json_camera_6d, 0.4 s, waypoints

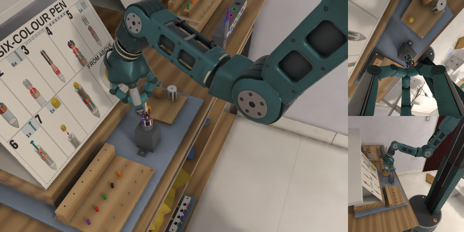R -84 -26 851, 15 71 69, 94 10 -32, 2, tips 0 -8 136, 8 5 137, -9 5 137. Base. Camera 760, 0 -69 -73
{"arm": {"position": [-0.084, -0.026, 0.851], "rotation": [0.292, -0.696, 0.656, 0.944, 0.100, -0.315], "gripper": 0.002, "thumb": [0.000, -0.008, 0.136], "index": [0.008, 0.005, 0.137], "middle": [-0.009, 0.005, 0.137]}, "base": [0.000, 0.000, 0.000]}

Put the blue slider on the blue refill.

{"arm": {"position": [-0.078, -0.024, 0.863], "rotation": [0.276, -0.701, 0.658, 0.947, 0.082, -0.310], "gripper": 0.000, "thumb": [0.000, -0.004, 0.134], "index": [0.000, 0.001, 0.131], "middle": [-0.002, 0.001, 0.131]}, "base": [0.000, 0.000, 0.001]}
